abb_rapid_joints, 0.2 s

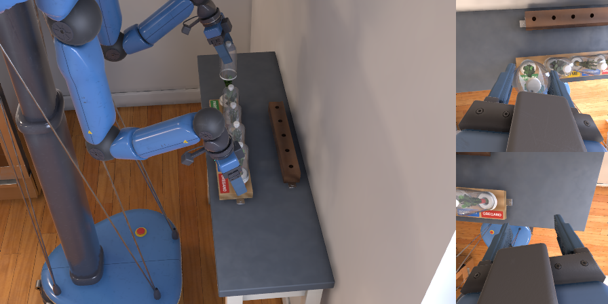R joints 22 -4 127 11 -108 -32, 419 -310 1062, 29 8 -95, 25 -97 0, 73. L joints 0 -4 133 6 -105 -12, 448 193 1100, 40 -10 -91, -25 -97 0, 58. Torso joints 834. Base. Camera 309 -1296 2147, 7 71 -71, 100 -9 0
T_ROB_R: MoveAbsJ [22.2,-4.3,127.1,11.0,-108.5,-31.9], vmax, fine, tool0;
T_ROB_R: g_MoveTo 73.5;
T_ROB_L: MoveAbsJ [0.1,-4.5,133.2,6.2,-105.2,-11.5], vmax, fine, tool0;
T_ROB_L: g_MoveTo 57.7;
Set_torso [834.5];
Set_base [0.0,0.0,0.0];

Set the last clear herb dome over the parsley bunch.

T_ROB_L: MoveAbsJ [0.1,-5.9,131.2,6.1,-101.8,-11.9], vmax, fine, tool0;
T_ROB_L: g_MoveTo 51.7;
Set_base [-0.1,0.0,0.0];
